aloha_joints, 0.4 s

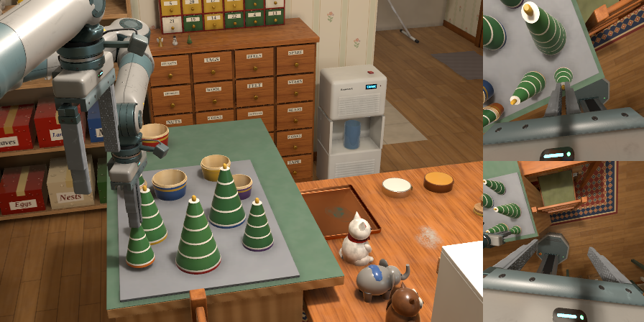R joints 118 31 -88 106 -62 99 -102, 511 -111 479, 0 0 -100, 0 -100 0, 128. L joints 88 54 -105 135 76 -79 82, 429 247 133, 0 0 -100, 0 -100 0, 9. Torso joints 832. Base. Camera 874 -953 947, -14 87 -47, 99 14 -3
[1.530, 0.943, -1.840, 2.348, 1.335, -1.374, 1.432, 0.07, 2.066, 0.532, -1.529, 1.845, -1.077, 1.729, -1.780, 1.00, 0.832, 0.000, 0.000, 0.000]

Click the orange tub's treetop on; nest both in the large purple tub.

[1.736, 1.057, -1.759, 2.462, 1.585, -1.480, 1.397, 0.00, 2.070, 0.531, -1.527, 1.840, -1.073, 1.733, -1.782, 1.00, 0.829, 0.000, 0.000, 0.000]
